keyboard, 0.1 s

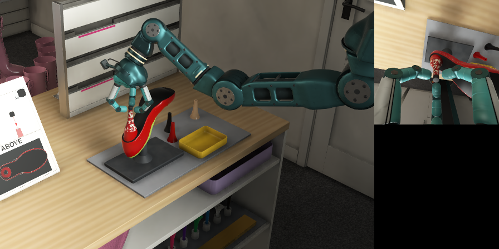R -122 844 1470, 0 100 0, 88 0 48, 25, tips 0 -20 137, 18 10 137, -18 10 137. Base. Camera 1955, 2 52 86, 100 -5 0

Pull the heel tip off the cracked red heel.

> x4 thumb 0 3 0 index -3 -1 0 middle 3 -1 0
